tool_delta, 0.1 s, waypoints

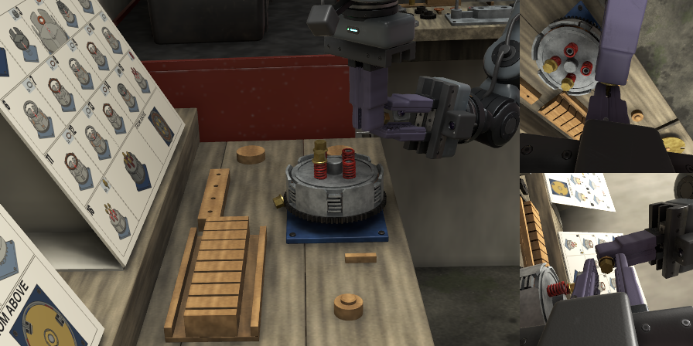R 136 324 901, -75 -25 -62, 22 -97 13, 23. L 111 315 879, 0 100 0, 63 0 -77, 4. Base. Camera 468, -2 40 92, 100 5 0

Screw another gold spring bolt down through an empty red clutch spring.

R500499500499500500477 L500499500500500500496 B501500500
